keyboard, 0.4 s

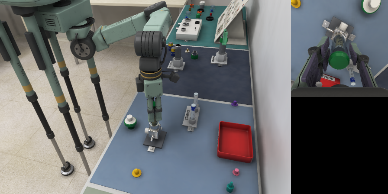R -9 514 564, 0 100 0, -16 0 99, 40. Camera 654, -4 62 78, 100 7 0

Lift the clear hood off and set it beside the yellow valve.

> e46
